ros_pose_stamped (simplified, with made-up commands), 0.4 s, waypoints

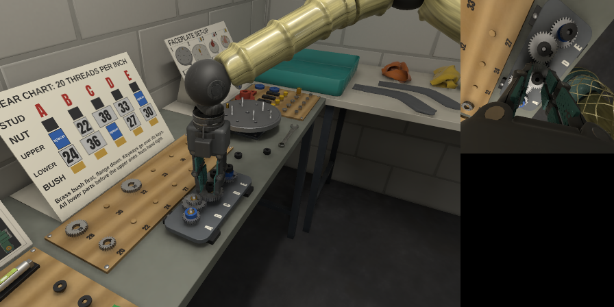R 739 -31 71, 0 0 -100, -91 -41 0, 28. Camera 356 401 509, 51 -67 -53, -79 -61 1
pose: {position: {x: 0.7388, y: -0.0312, z: 0.0715}, orientation: {x: 0.841, y: -0.541, z: 0.000, w: 0.000}}
gripper: {position: 0.0279}

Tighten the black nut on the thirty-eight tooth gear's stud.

pose: {position: {x: 0.7392, y: -0.0318, z: 0.0709}, orientation: {x: 0.936, y: -0.353, z: 0.000, w: 0.000}}
